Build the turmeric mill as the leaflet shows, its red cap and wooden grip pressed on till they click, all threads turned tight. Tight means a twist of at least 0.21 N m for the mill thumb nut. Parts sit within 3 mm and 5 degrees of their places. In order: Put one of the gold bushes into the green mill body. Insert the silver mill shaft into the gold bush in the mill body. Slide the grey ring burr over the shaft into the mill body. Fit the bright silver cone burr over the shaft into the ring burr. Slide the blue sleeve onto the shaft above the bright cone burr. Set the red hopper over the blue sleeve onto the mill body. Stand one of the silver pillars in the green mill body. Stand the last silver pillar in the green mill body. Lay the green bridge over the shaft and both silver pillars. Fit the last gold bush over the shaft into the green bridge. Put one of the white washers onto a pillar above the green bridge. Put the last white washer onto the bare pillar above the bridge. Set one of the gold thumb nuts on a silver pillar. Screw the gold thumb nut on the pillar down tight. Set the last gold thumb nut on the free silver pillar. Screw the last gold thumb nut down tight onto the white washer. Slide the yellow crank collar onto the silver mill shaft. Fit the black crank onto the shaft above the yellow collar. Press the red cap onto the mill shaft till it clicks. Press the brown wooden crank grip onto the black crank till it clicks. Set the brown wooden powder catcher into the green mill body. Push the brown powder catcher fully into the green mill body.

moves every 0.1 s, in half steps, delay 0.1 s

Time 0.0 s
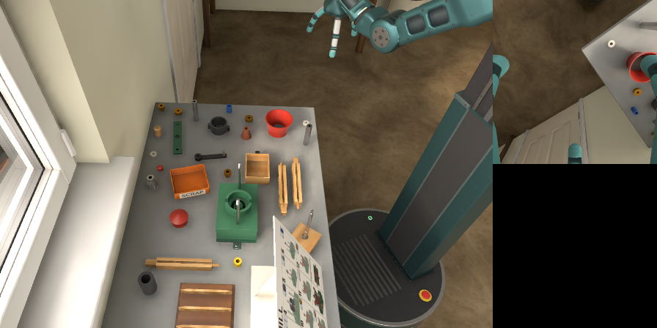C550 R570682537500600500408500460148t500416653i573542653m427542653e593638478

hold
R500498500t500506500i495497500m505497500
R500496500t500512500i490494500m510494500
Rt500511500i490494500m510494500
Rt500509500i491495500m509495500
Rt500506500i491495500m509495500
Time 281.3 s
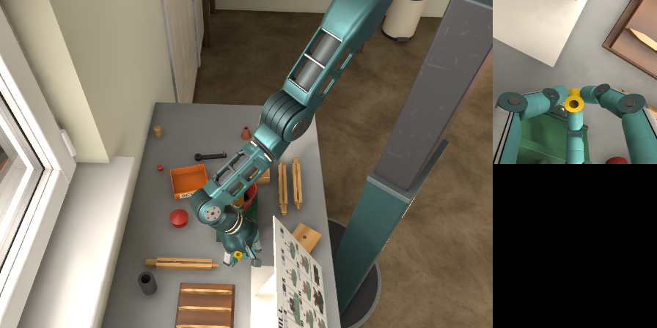C550 R499741373500600500400500502017t500483652i513508652m485509652e523647408

R481478503502506501500
R461458510502516501500
R439446516500526500500
R427444524500536500500
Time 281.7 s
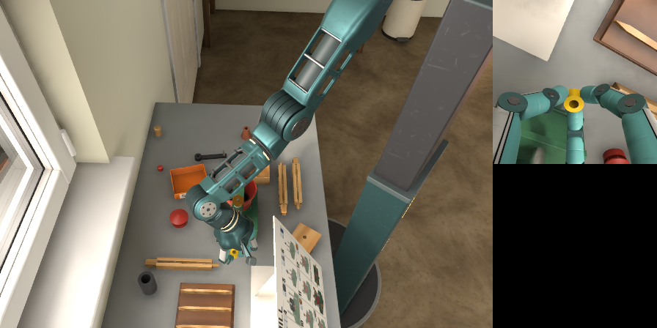C550 R493736374500600500400500510017t500483652i513508652m485509652e522647411

R417440528500544500500
R416438534500548500500
R419438538500554500500
R427440541500562500500
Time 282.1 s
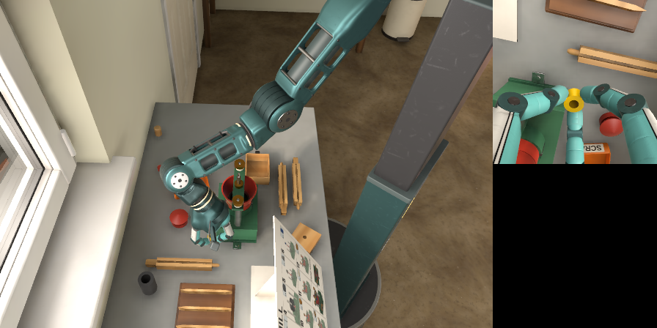C550 R477723380500600500408500540017t500483652i513508652m485509652e516646417

R445446544500564500500
R464454546499564502500
R486460544500566500500t500508496i490493494m509494495
R505460545500566500500t500509496i489493494m510493494
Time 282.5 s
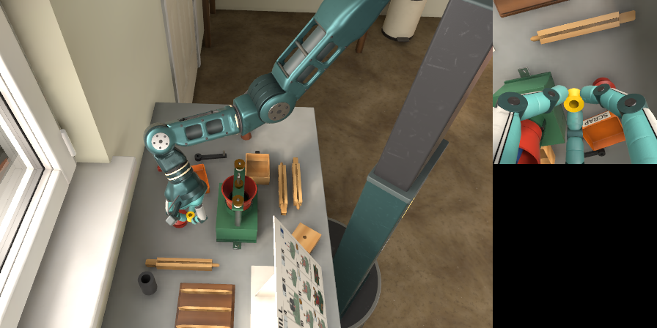C550 R466713389500600500435500576017t500483652i513508652m485509652e518650426

R526456546502566501500t500510495i487492493m512492493
R545450547502564501500i487491492m512492493
R564444544500562500500m512492493
R576440542500560500500i487491492m512492493
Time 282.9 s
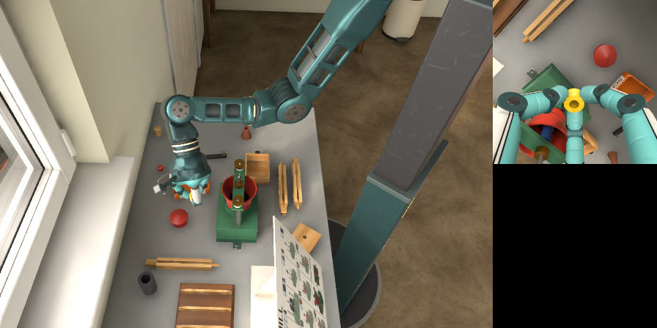C550 R472703398500600500476500597016t500483652i513508652m485508652e534658433

R583440539500554500500t500510495m512492493
R586442534501548498500
R582450528501540498500
R571464523503532499500
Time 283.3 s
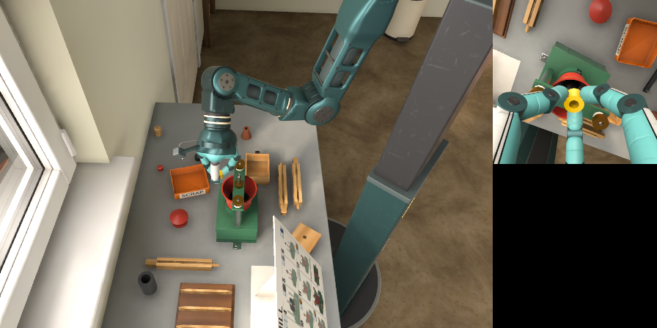C550 R489691406499600499513501599016t500483652i513508652m485508652e551663438

R548492516503520499500
R525514508501510498500
R507520503500504500500t500507497i491494495m508494496
R501512503i491494495m508494496
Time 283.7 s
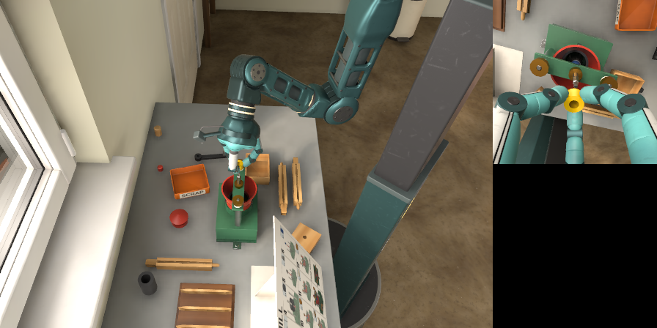C550 R498689409500600500526500597016t500483652i513508652m485508652e559664440

R500506500i491494495m508494496
R500502500i491494495m508494496
Ri491494495m508494495
Ri491494495m508494495
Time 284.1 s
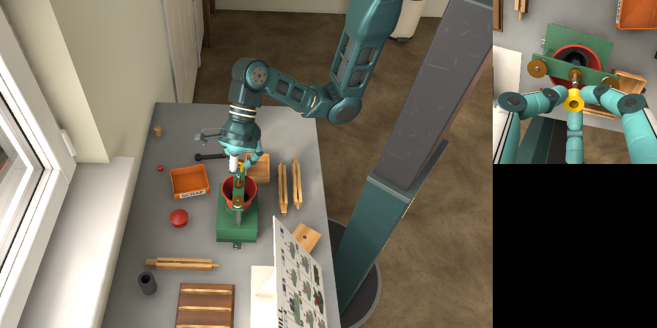C550 R498691409499600500526500596017t500483652i513508652m485509652e560664440

R500502500i491494495m508494495
R497512501i491493495m508494496
R499522502501500498500i491493495m508494496
R499524502i491493495m508494496
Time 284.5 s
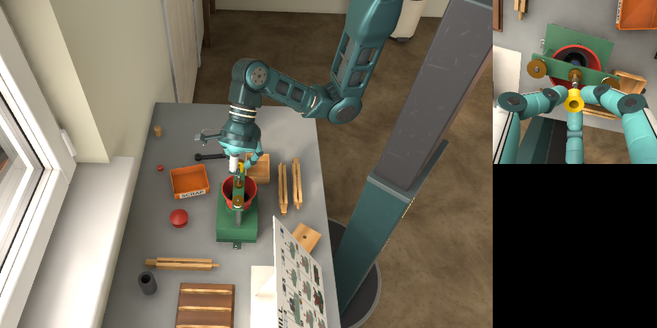C550 R498692409499600500526500597017t500483652i513508652m485509652e560664440

R499522502i491493495m508494496
R499520502i491493495m508494496
R500520500i491493495m508494496
R500526500i491493495m508493496
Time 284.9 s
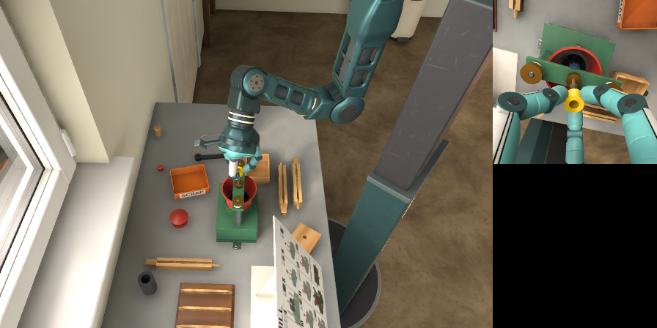C550 R498697409500600500526500596017t500483652i513508652m485509652e562664441

R500534500i491493495m508493496
R500536500i491493496m508493496
R500530500i491493496m508493496
R500518500i491493495m508493496
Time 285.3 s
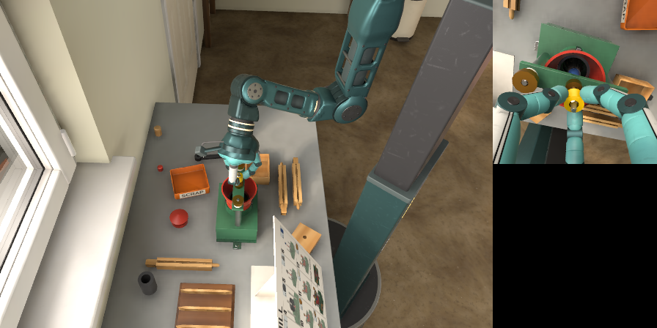C550 R498703409500600500526499596017t500483652i513508653m485509652e564664441

Ri491493495m508493496
R500500500i491493495m508493496
Ri491493495m508493495
Ri491493495m508493495
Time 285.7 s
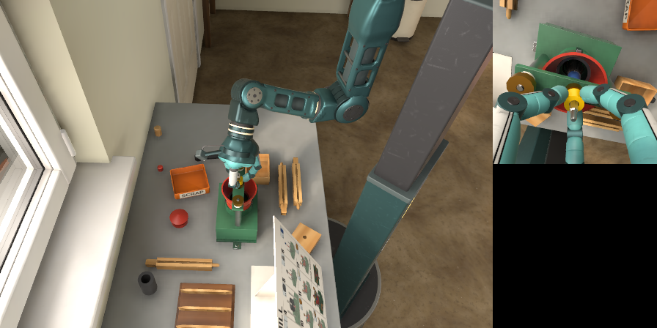C550 R498705409500600500526500596017t500483652i513508653m485509652e564664441

Ri491493495m508493495
Ri491493495m508493496
R501498498i491493495m508493496
Ri491493495m508493496
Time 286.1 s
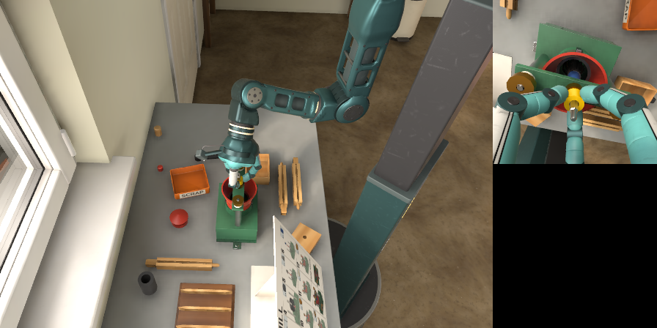C550 R498705409500600500526500596017t500483652i513508653m485509652e564664441

Ri491493494m508493495
Ri491493494m508493495
Ri491493495m508493495
Rt500504499i495496498m504497498
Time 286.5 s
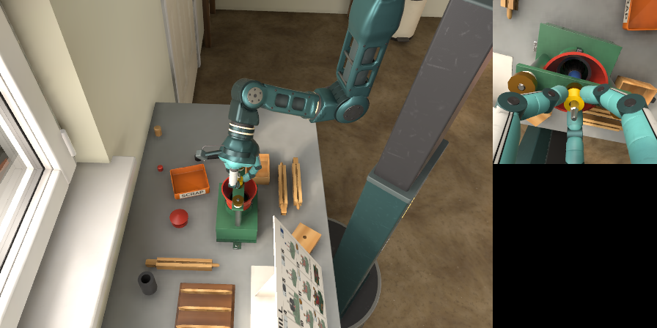C550 R498705409500600500526500596017t500483652i513508652m485509652e564664441

R500502500t500501500i500500501m500500501
R500504500t500499500i501500500m499501500
Rt500498500i501501500m499501500
Rt500498499i501501499m498501499
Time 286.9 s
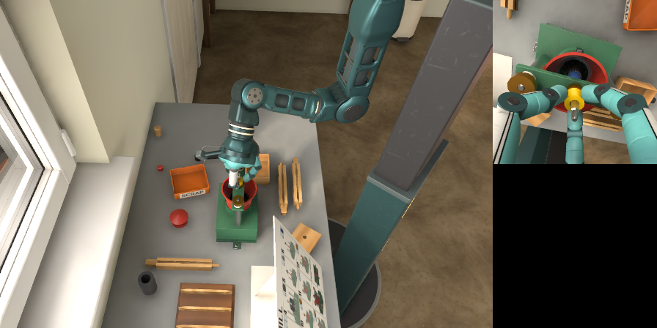C550 R498705409500600500526500596020t500481652i515509653m484509653e564664441

Rt500497500i502501500m498501500
Rt500494500i507504499m495503500
Rt500496500
Rt500497500
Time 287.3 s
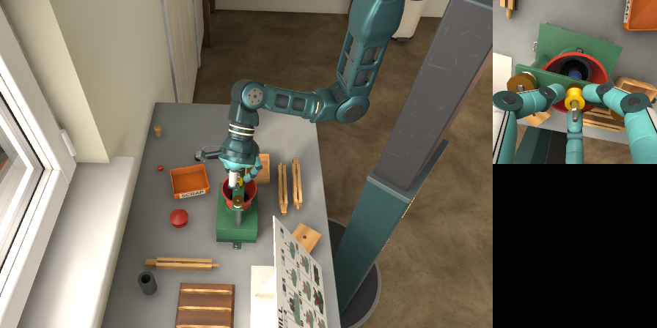C550 R498705409500600500526500596029t500476652i519511653m480511652e564664441

Ri502501500
R500486500
R500464500
R494448510500506500500
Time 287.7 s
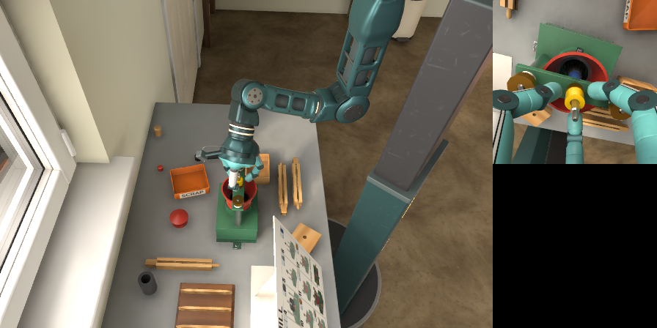C550 R498703409500600500526500596034t500475652i522513652m478512652e564664441

R482448527500516500500
R473466545500526500500
R465496559500534500500
R462518566500538500500
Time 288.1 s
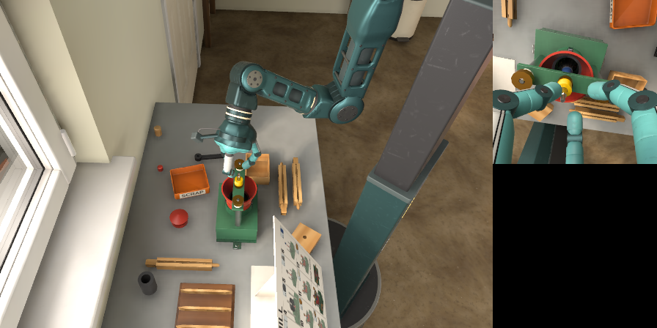C550 R494695415500600500538500592034t500475652i522513652m478513652e560664441

R461526566500540500500
R462532566502540501500
R460542566502540501500
R460552566502538501500
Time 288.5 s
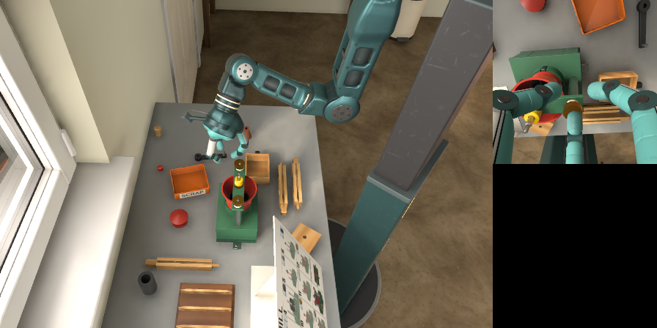C550 R486701429500600500563500578034t500475652i522513652m478513652e559664441

R460556566500538500500
R461560568502540501500
R462560566502540501500
R462560566502538501500
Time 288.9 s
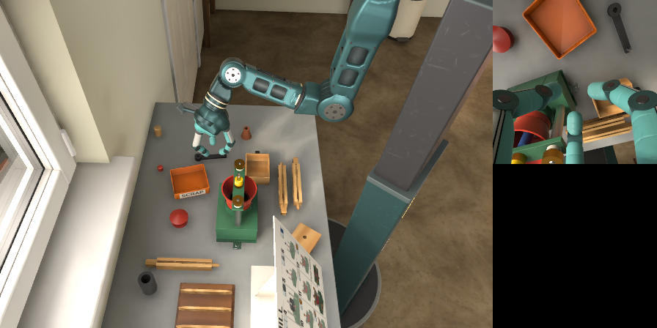C550 R478711441501600500580500560034t500475652i522513652m478513652e557664442

R460558566501538503500
R460560566501538503500
R460560566502540501500
R464560561502536501500
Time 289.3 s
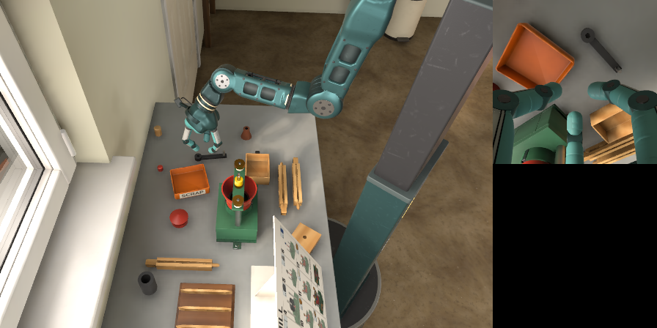C550 R469725457500600500595500533034t500475652i522513652m478513652e548663445

R470562552502530501500
R478558536501522503500
R488546519501512503500
R498530506
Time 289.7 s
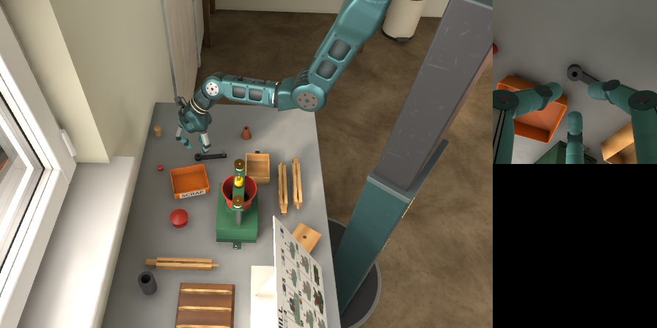C550 R464737466500600500599500513034t500475652i522513652m478513652e541661449

R500516500500500500500
hold
R500502500
hold
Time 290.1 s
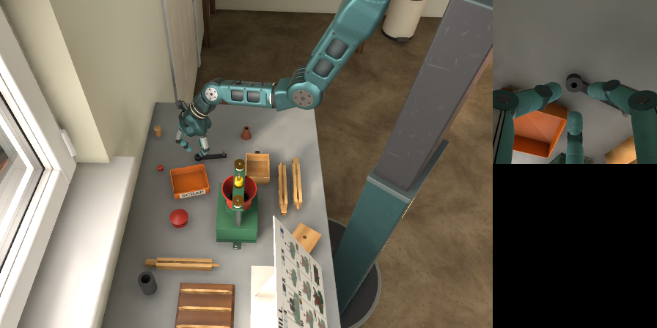C550 R464741466500600500599500513034t500475652i522513652m478513652e540660449

hold
hold
R498516499
R498532499502502501500
R498538499
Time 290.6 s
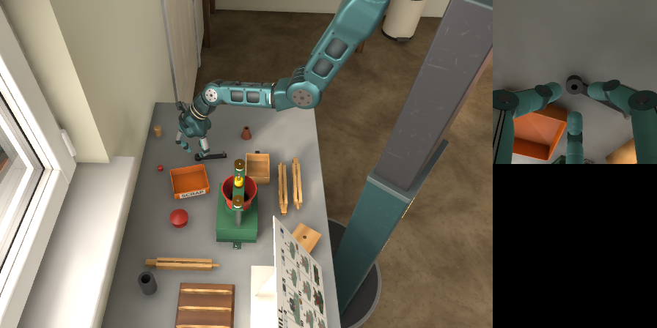C550 R463744466500600500599500512034t500475652i522513652m478513652e538660449

R498534499
R500530500
R500524500
hold
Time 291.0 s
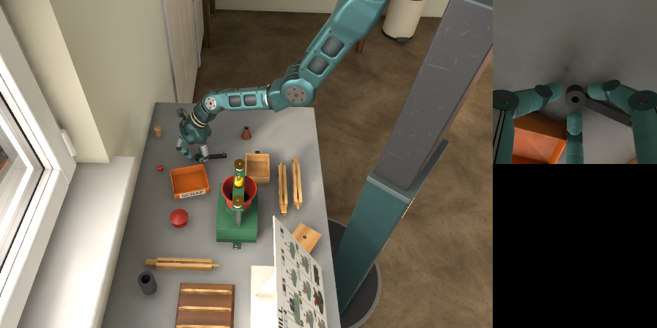C550 R463750466500600501599500512034t500475652i522513652m478513652e535659450

R500504500
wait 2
Rt500502500i498499500m502499500
Rt500505500i496498500m504498500
hold
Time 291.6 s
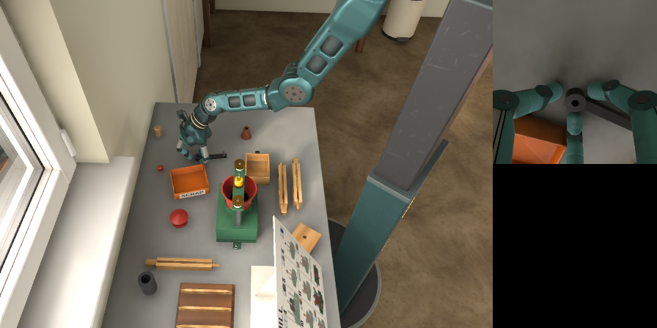C550 R463751466500600501599500512030t500477652i520512652m480512652e534658451

Rt500505500i496498500m504498500
Rt500505500i496498500m504498500
Rt500505500i496498500m504498500
Rt500501500i499500500m501500500
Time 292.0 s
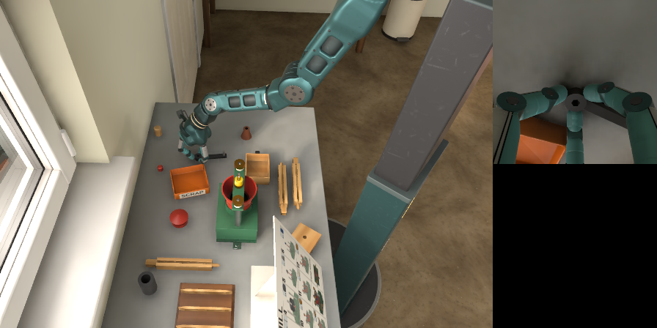C550 R463751466500600501599500512022t500482653i517510653m483510653e534658451

Rt500508496i489494494m511493494
Rt500516491i478488486m522487486
Rt500522487i472484480m529484480
hold
hold
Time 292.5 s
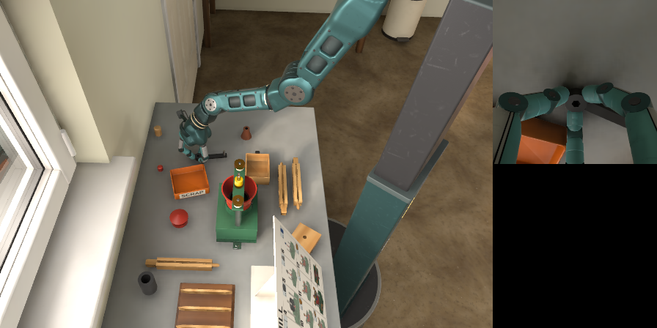C550 R463751466500600501599500512017t500484651i515509651m485509652e534658451

hold
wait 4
R503470499497498501500
R507440494497494501500
R517426481500484500500
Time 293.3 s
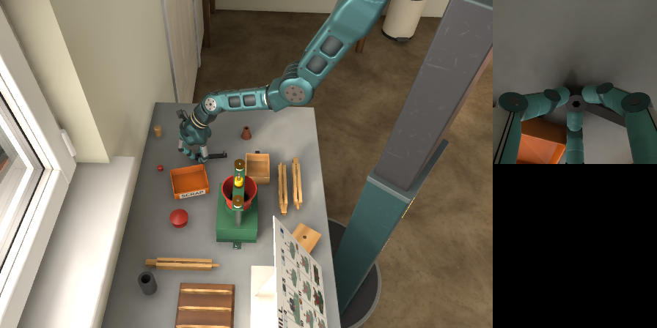C550 R463747466499600500599501513017t500485651i515509651m485509652e539660449

R525430467501474498500
R529436456500468500500
R530442450500464500500
R530446448500462500500
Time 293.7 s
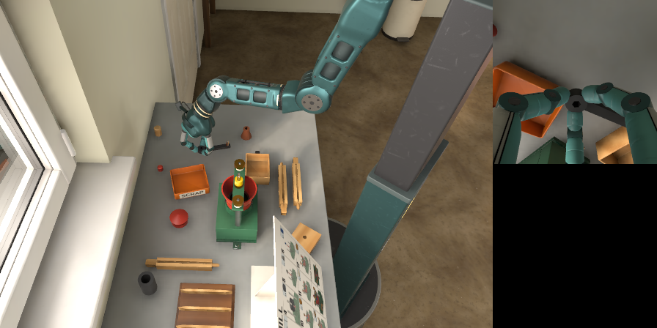C550 R467734461499600500596501528017t500485651i515509651m485509652e546662446

R528448449498462499500
R530448450499462497500
R530446448499462497500
R532446448500464500500
